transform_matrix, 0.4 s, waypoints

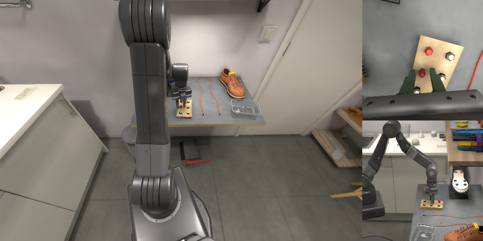R 485 -254 34, 0 0 -100, -7 -100 0, 31. Camera -96 -29 608, 61 -24 -75, -36 -93 0
matrix: 0.997 -0.075 -0.003 0.485 -0.075 -0.997 0.005 -0.254 -0.003 -0.005 -1.000 0.034; gripper: 0.031

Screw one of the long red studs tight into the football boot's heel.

matrix: 0.997 -0.075 0.004 0.485 -0.075 -0.997 0.002 -0.254 0.004 -0.003 -1.000 0.033; gripper: 0.000
